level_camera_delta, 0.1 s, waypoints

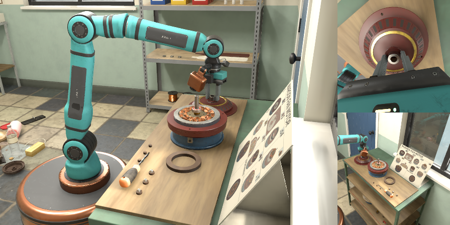R 173 555 1368, 0 100 0, 82 0 -57, 37. Base. Camera 620, -1 41 91, 100 4 0

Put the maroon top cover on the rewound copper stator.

R500499500500499500464 B500500500
